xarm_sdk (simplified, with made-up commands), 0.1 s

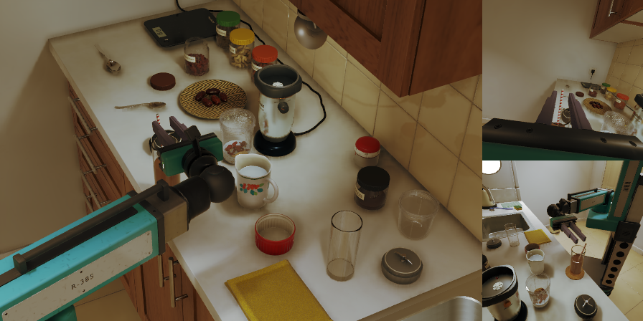R 144 677 1119, -70 70 -14, 71 70 0, 29. Camera 728 -630 2192, -23 74 -64, 95 31 2
arm.set_servo_cartesian([143.8, 676.7, 1118.7, 179.1, -82.1, 135.7])
arm.set_gripper_position(196)

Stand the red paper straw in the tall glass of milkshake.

arm.set_servo_cartesian([170.2, 650.2, 1133.5, 179.1, -82.0, 135.6])
